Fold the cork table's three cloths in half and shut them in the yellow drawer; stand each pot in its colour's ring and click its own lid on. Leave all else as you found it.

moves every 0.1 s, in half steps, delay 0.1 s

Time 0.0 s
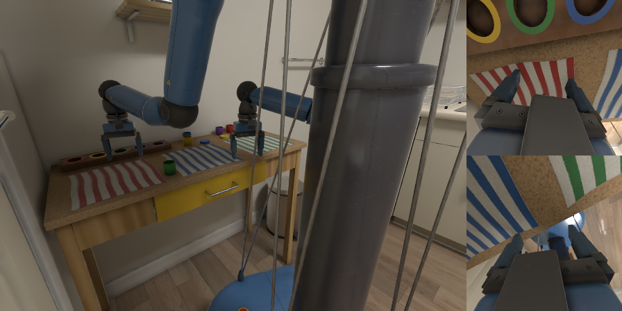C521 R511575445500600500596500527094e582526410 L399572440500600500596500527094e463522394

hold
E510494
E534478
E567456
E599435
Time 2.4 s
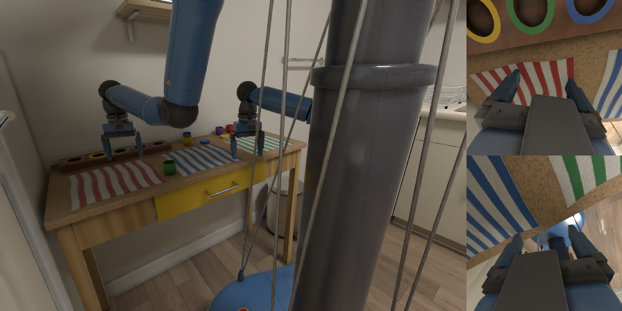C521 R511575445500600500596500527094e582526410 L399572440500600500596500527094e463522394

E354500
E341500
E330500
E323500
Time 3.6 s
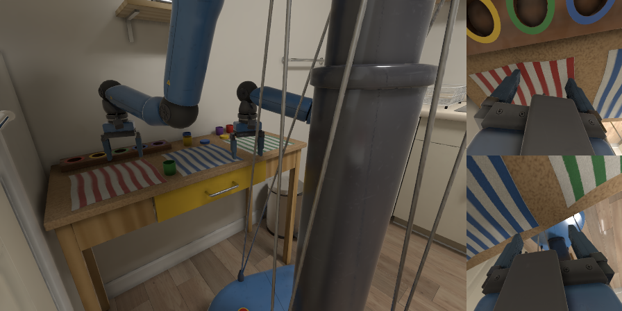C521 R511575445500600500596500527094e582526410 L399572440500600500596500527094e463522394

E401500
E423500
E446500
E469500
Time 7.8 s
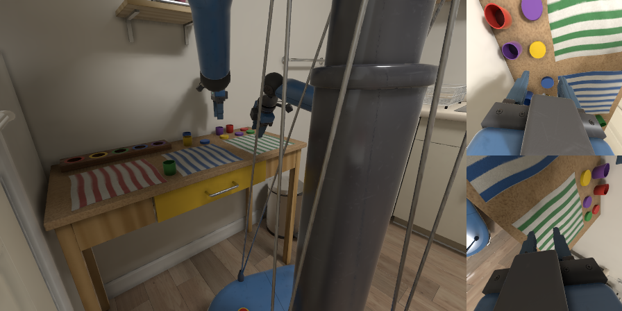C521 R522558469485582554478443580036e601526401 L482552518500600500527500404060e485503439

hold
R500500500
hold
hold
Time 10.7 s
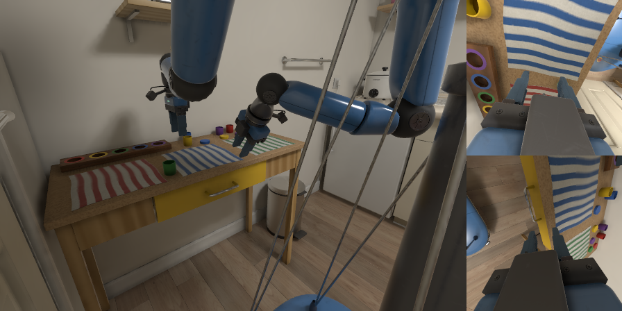C521 R503558416468583546453444568033e599526376 L448552449500600500557500418060e477502375

E596529
E622537
E642543
E654546
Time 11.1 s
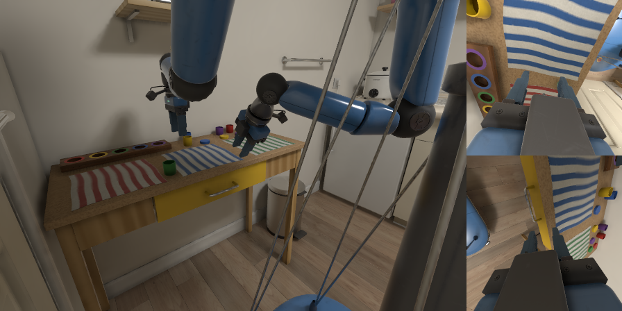C521 R503558416468583546453444568033e599526376 L448552449500600500557500418060e477502375

E657547
E651545
E635541
E613534
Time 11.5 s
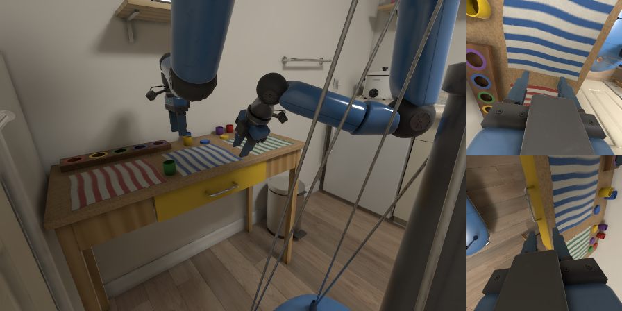C521 R503558416468583546453444568033e599526376 L448552449500600500557500418060e477502375

E583525
E550515
hold
hold
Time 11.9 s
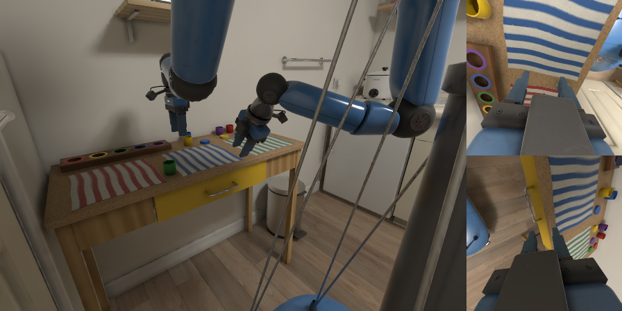C521 R503558416468583546453444568033e599526376 L448552449500600500557500418060e477502375

hold
hold
hold
hold
R498514496
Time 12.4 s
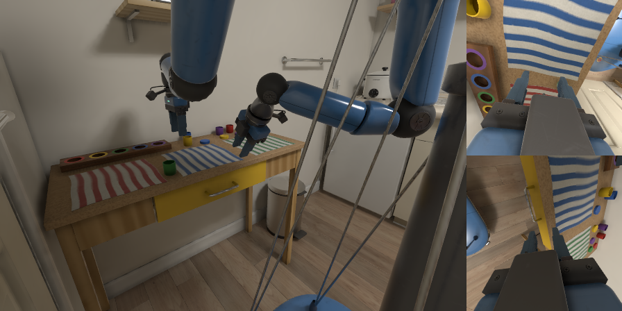C521 R503558416468583546453444568033e599526376 L448552449500600500557500418060e477502375

R496528495
R494544491
R491556489
R490562490
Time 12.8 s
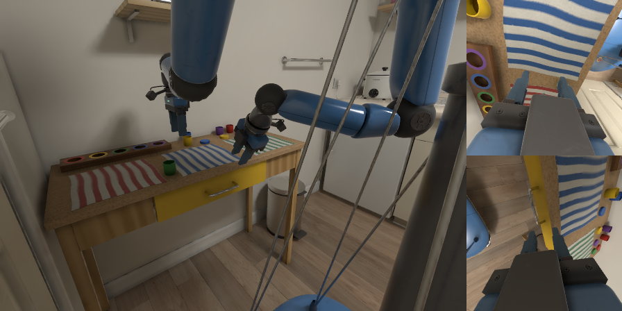C521 R501566414468583547453444568033e599526377 L448552449500600500557500418060e477502375

R489560495500500500497
R488558504
R484554513
R482550519
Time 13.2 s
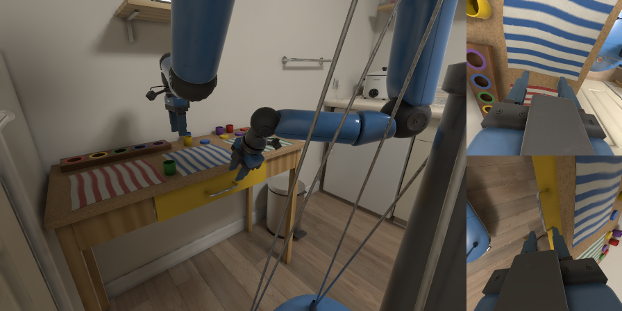C521 R499579414468582547453443568030e597526377 L448552449500600500557500418060e477502375

R485544521
R488532518
R491522513
hold
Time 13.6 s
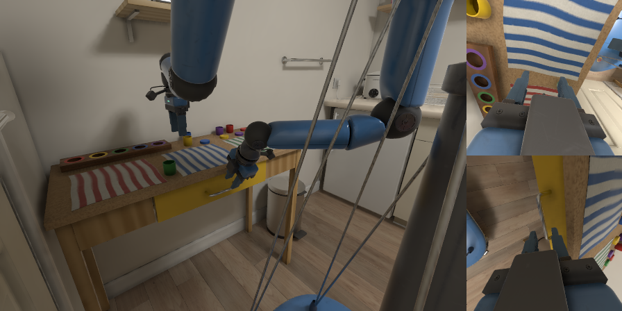C521 R495588418468583547453444568030e592527377 L448552449500600500557500418060e477502375

hold
hold
R500500500
hold
R499504502
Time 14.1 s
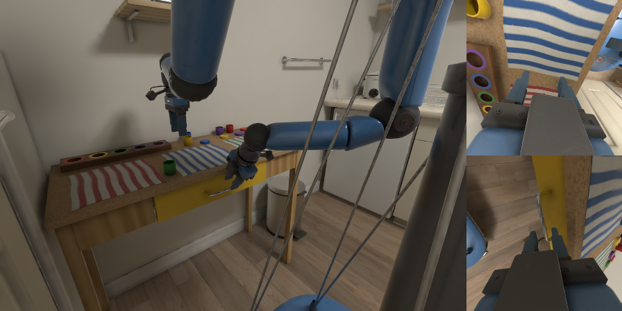C521 R495589419468583547453444568030e591527377 L448552449500600500557500418060e477502375

R496508502
R495508504500500500497
R497508505
R498510506
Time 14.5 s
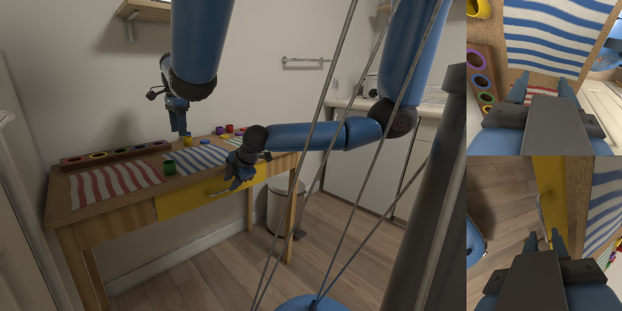C521 R494591420468583547453443568030e590527378 L448552449500600500557500418060e477502375

R497508505
R495508504
R497508505
R497508505
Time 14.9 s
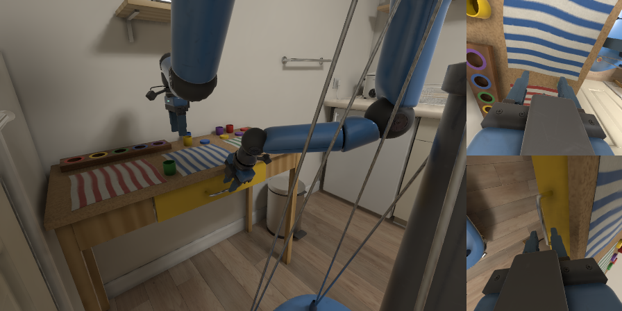C521 R493593421468583546453444568027e589527378 L448552449500600500557500418060e477502375

R497508505
R497510505
R497510505
R497508505
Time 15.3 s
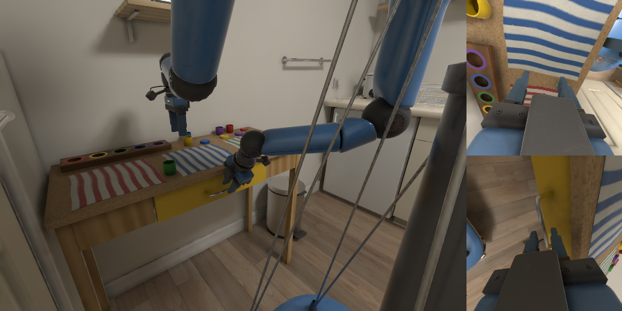C521 R492595422468583547453444568027e587527378 L448552449500600500557500418060e477502375

R497508505500500500497
R495508504
R495508504
R497508505
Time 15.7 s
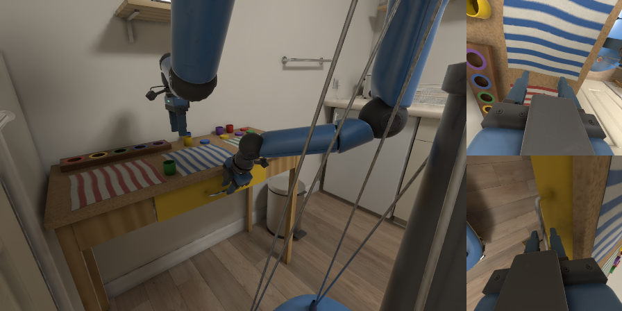C521 R492597423468583547453444568024e586527379 L448552449500600500557500418060e477502375

R497508505
R498510503
R498510503
R497508505
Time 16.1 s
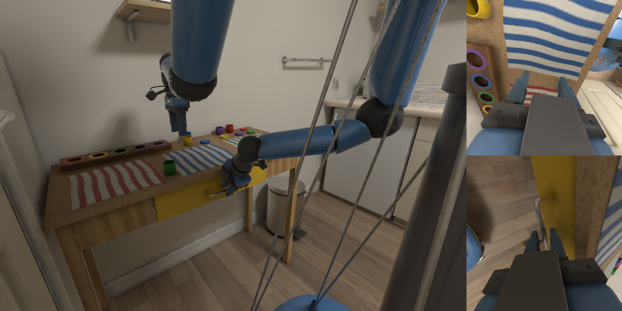C521 R491599424468583547453444568024e584527379 L448552449500600500557500418060e477502375

hold
hold
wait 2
R500500500500500500494
hold
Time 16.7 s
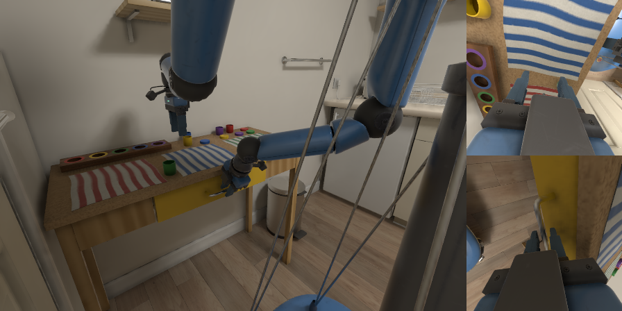C521 R490600425468583547453444568024e583527379 L448552449500600500557500418060e477502375

R500498500499500502494
R500498500499500502494
R500500500500500500500
R500500500500500500494
hold
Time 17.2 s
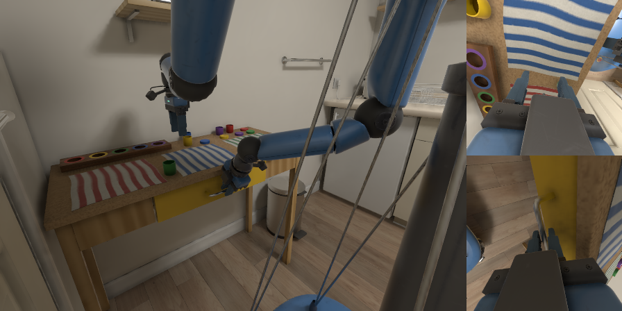C521 R490600425468583546453444568018e583527379 L448552449500600500557500418060e477502375

hold
R500500500500500500496
hold
R500498500
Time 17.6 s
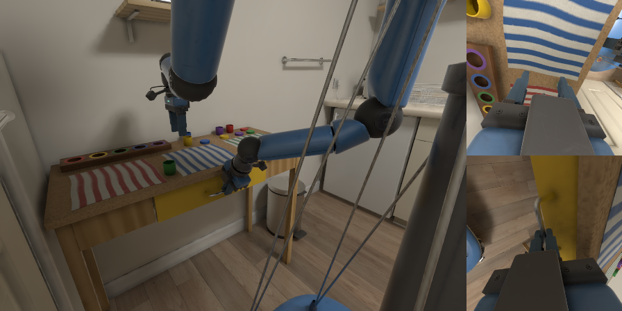C521 R491600425468583546453444568010e583527379 L448552449500600500557500418060e477502375

R500498500500502500497
R500498500500502500497
R500498500500502500497
R500498500501502503497
R500498500501504503497
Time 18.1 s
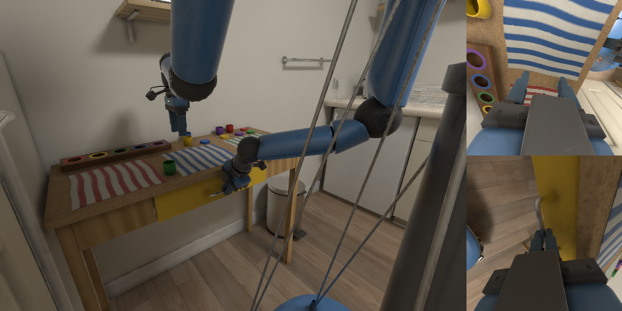C521 R491600425468583546452444567010e583527379 L448552449500600500557500418060e477502375

R500498500499504502497
hold
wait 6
R502496497
R505496493
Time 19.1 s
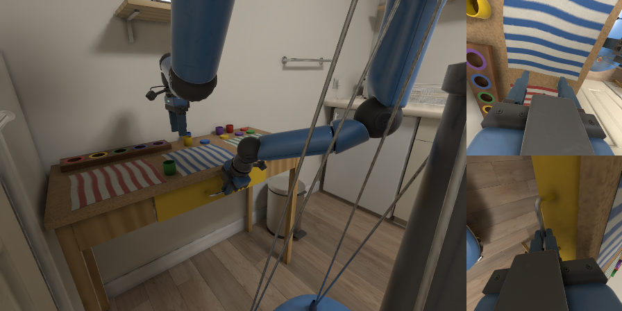C521 R491600425468583546452444567010e583527379 L448552449500600500557500418060e477502375

R507496490
R510496485
R512496482499506502500
R512496482
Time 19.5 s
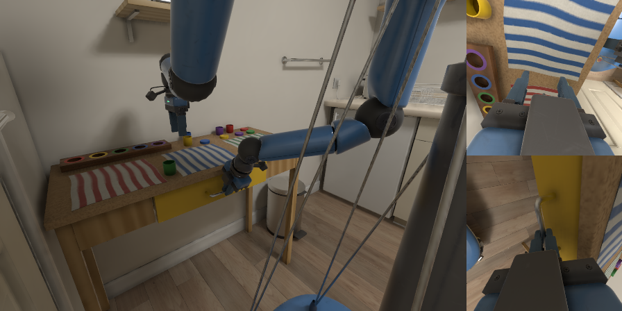C521 R491600424468582547452443567010e584527379 L448552449500600500557500418060e477502375

R511496484
R511498484
R510498482
R510498482
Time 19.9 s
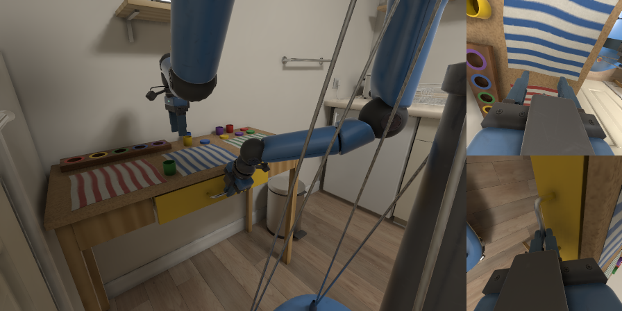C521 R493600422468582547453443567010e586527378 L448552449500600500557500418060e477502375

R510498482
R510498482
R510498482
R510498482
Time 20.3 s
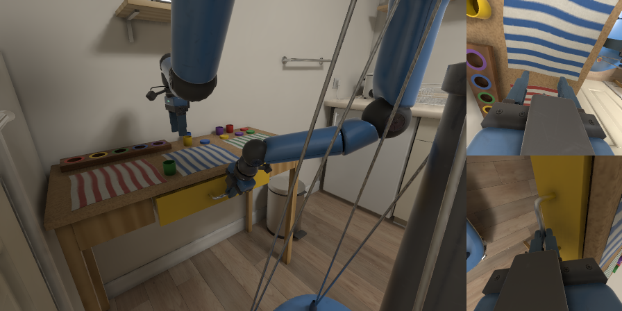C521 R494600420468582547453443567010e588527378 L448552449500600500557500418060e477502375

R510498482
R510498482
R510498482
R510498482
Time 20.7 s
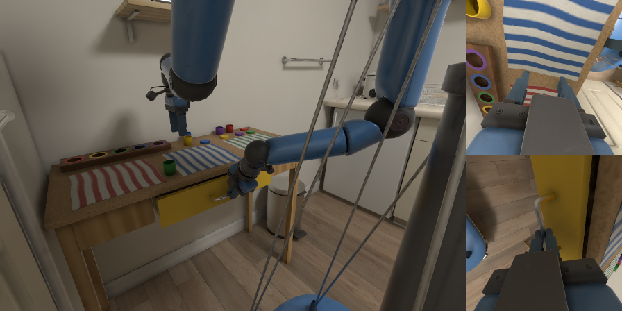C521 R496600418468582547453443567010e589527378 L448552449500600500557500418060e477502375

R510498482
R508498481
R508498481
R508498481
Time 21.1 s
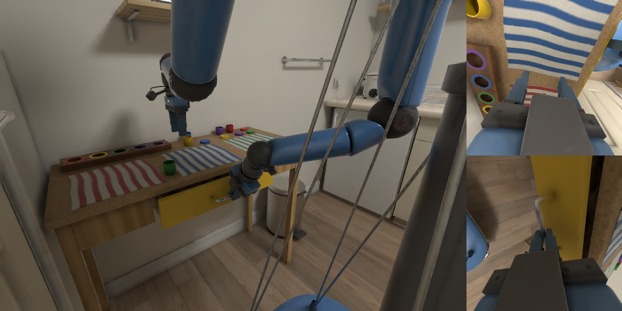C521 R497600416468582547453443567010e591527378 L448552449500600500557500418060e477502375

R508498481
R508498481
R508498481494502501500
R508498481
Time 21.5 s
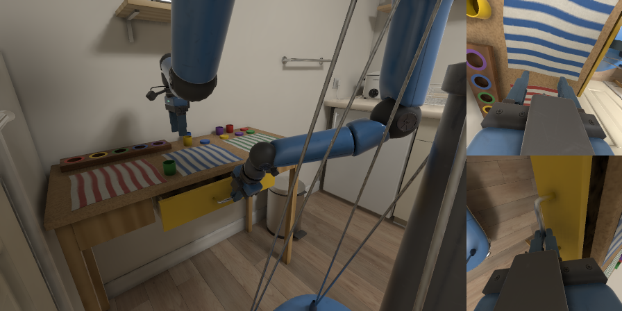C521 R499600413468582547453443567010e593527378 L448552449500600500557500418060e477502375

R509498480493502500500
R509498480493502500500
R508498478493502500500
R506498480493502500500
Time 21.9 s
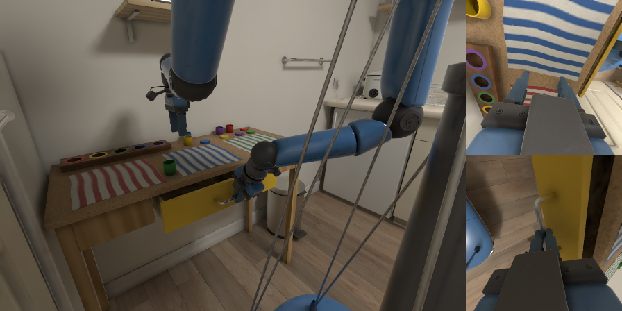C521 R500600411470584546452445568010e594526378 L448552449500600500557500418060e477502375

R506498480493502500500
R506498480493502500500
R506498480490502500500
R506498480
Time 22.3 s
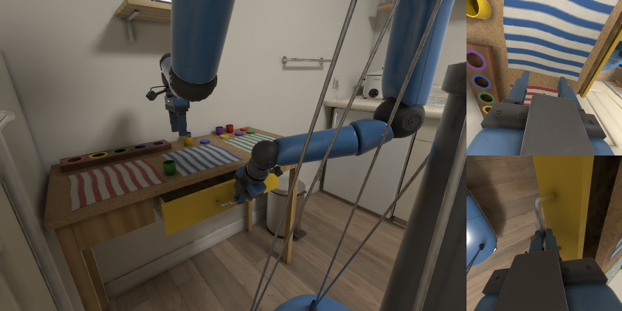C521 R502600409472585544451448570010e595526378 L448552449500600500557500418060e477502375

R506498480493502500500
R508500478493502500500
R506500480493502500500
R506500480490502500500
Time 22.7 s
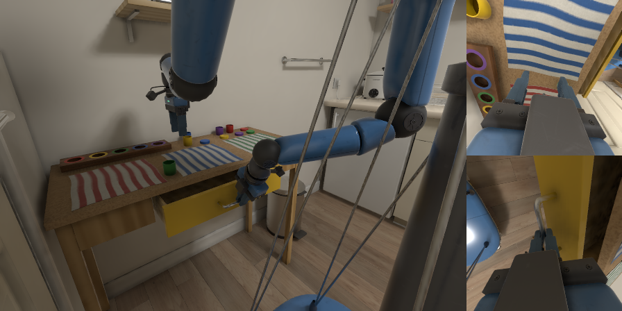C521 R503600407473587542450451571010e595526378 L448552449500600500557500418060e477502375

R506500480
R508500478493502500500
R506500477491502499500
R505500479
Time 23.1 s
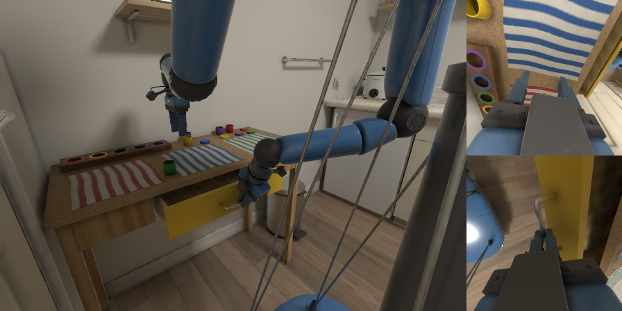C521 R505600405475589539449454573010e596526378 L448552449500600500557500418060e477502375

R505500479492502502500
R505500479490502500500
R505500479
R505500479493502500500
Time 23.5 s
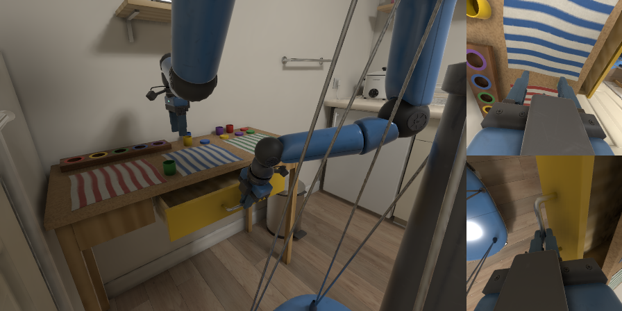C521 R506600402477590537449457574010e597526378 L448552449500600500557500418060e477502375

R505500479491502499500
R505500479490502500500
R505500479492502502500
R505500479492502502500
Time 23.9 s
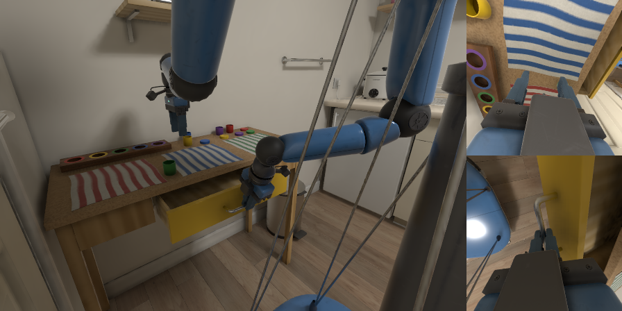C521 R508600400478591534448459575010e598526378 L448552449500600500557500418060e477502375

R505500479490502500500
R503500478490502500500
R503500478491502499500
R504502476
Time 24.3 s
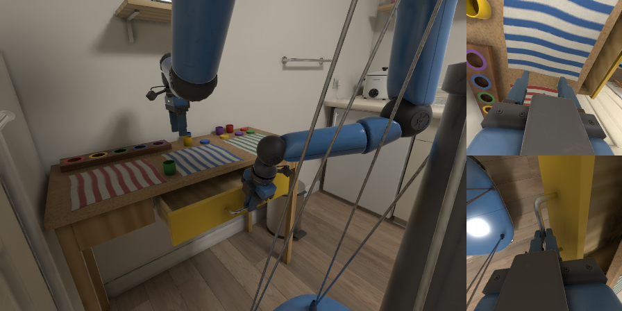C521 R509600398480593532447462576010e599526378 L448552449500600500557500418060e477502375

R503502478492502502500
R503502478490502500500
R503502478490502500500
R503502478490502500500
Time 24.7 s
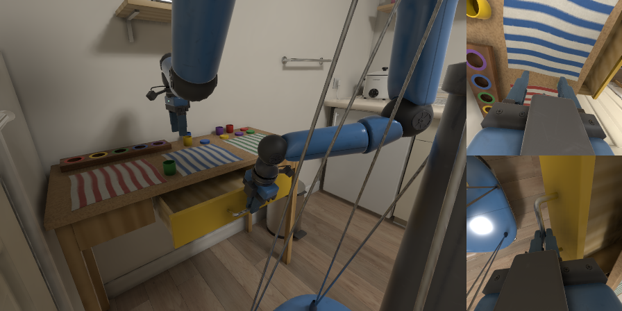C521 R511600396482594530446465577010e599526378 L448552449500600500557500418060e477502375

R503502478490502500500
R503502478490502500500
R503502478
R503502478492502502500
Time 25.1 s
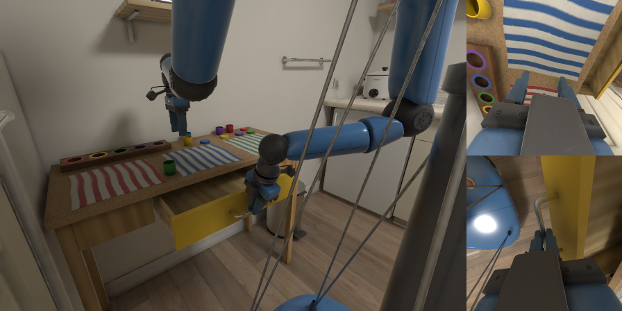C521 R513600394484595527445468578010e600526378 L448552449500600500557500418060e477502375

R503502478490502500500
R503502478490502500500
R503502478490504500500
R503502478490504500500
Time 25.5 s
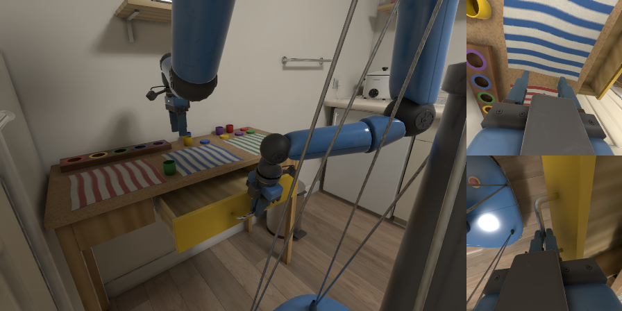C521 R514600391485596525445471578010e601526378 L448552449500600500557500418060e477502375

R501502477490502500500
R503502475490502500500
R501502477490502500500
R501502477
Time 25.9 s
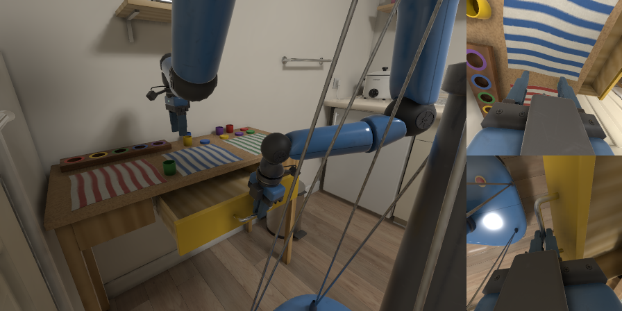C521 R516600389487597522444475579010e601526379 L448552449500600500557500418060e477502375

R501502477492504502500
R501502477490504500500
R501502477490502500500
R501502477490502500500
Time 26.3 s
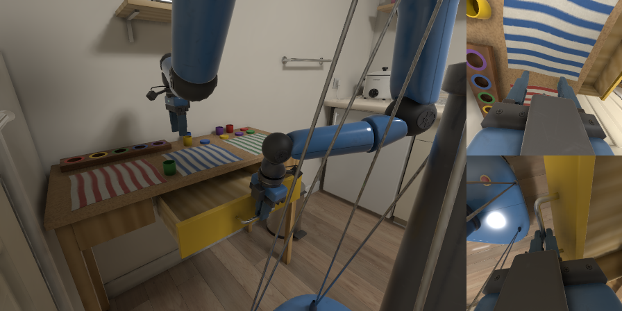C521 R517600387489597520444478580010e602526379 L448552449500600500557500418060e477502375

R500502478490502500500
R500502478490504500500
R501502477
R501502477492502502500
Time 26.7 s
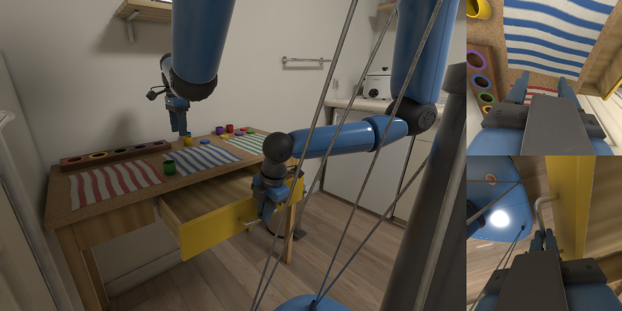C521 R519600385491598517444481581010e602526379 L448552449500600500557500418060e477502375

R501502477490502500500
R501502477490504500500
R501502477490504500500
R500502478
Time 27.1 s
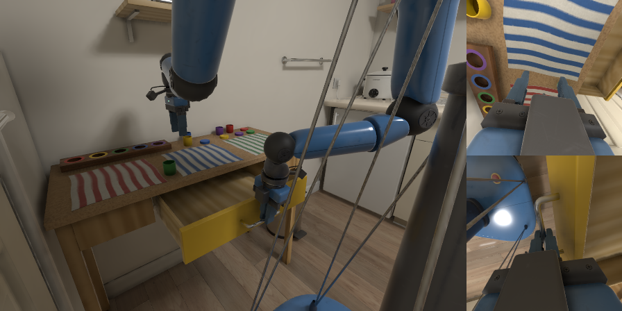C521 R521600382493599514443484581010e603525379 L448552449500600500557500418060e477502375

R500502478489502502500
R500502476
R501502477490504500500
R501502477
